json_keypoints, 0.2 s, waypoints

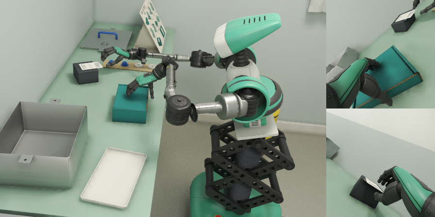R 776 -307 907, 74 42 -53, 46 26 85, 29, tips 15 25 125, 21 69 125, 4 69 125, -13 70 121, -27 71 110. L 545 -6 897, 12 1 -99, -99 -7 -12, 96, tips 15 11 123, 21 -104 124, 4 -105 125, -13 -106 121, -28 -103 103. Base. Camera 385 1575 1814, 2 -85 -53, -99 -7 7
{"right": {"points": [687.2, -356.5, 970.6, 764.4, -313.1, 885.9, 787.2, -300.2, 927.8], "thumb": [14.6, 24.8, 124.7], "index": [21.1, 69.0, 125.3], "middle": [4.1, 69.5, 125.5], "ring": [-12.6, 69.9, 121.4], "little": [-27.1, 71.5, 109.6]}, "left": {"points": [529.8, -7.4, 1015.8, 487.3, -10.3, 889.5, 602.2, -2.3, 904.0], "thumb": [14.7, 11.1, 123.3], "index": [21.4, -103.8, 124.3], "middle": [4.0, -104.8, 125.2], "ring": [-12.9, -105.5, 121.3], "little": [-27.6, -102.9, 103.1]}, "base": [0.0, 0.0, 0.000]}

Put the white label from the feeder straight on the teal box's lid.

{"right": {"points": [703.6, -348.2, 963.8, 780.8, -305.0, 878.9, 803.8, -291.9, 921.1], "thumb": [14.6, 24.6, 124.8], "index": [21.1, 69.7, 125.6], "middle": [4.1, 69.4, 125.8], "ring": [-12.6, 69.8, 121.4], "little": [-27.2, 71.4, 109.7]}, "left": {"points": [531.8, -7.1, 1011.5, 491.0, -10.2, 886.8, 596.1, -2.8, 897.2], "thumb": [14.8, 11.4, 123.4], "index": [21.5, -104.7, 124.7], "middle": [4.6, -95.6, 126.9], "ring": [-12.8, -105.3, 121.4], "little": [-27.7, -102.2, 103.6]}, "base": [0.1, -0.1, 0.000]}
